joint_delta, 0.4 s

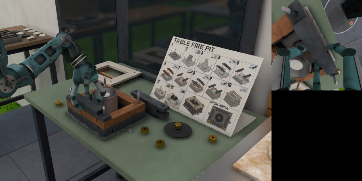R joints -5 -3 111 -39 -92 -114, 386 -50 94, 2 -2 -100, -37 93 -3, 64, tips 0 -39 152, 37 21 153, -34 20 152. Torso joints 833. Base. Camera -245 -785 603, 70 56 -44, 62 -79 -2

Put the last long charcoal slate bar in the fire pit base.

R496537569493415437499t500498501i498499500m500500501 B500500500
